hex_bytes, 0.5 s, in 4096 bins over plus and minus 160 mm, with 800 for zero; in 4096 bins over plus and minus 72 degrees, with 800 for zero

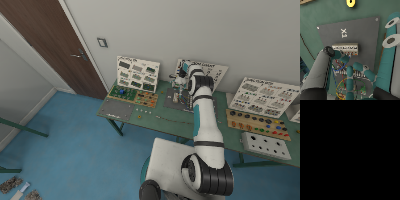R 267 813 652, -5 97 -24, 96 11 24, 18, tips 0 -17 133, 112 -36 129, 10 13 132, -10 14 133, -113 -37 129. Base. Camera 1760, 0 84 55, 100 0 0

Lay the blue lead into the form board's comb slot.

7AE7C95C9744947752E33800800800800800800800800800800800800800800800800800800
